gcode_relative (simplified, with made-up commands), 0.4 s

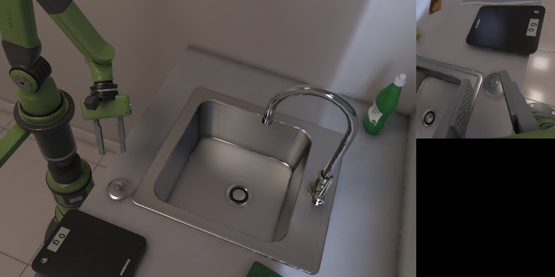R 302 -116 1035, 40 -60 -69, -87 -49 -7, 40. Camera 658 -574 1827, -16 59 -79, 93 36 8

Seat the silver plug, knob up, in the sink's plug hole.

G91 G1 X-1.7 Y13.0 Z-50.1 A1.5 B4.9 C-1.9 S39.6
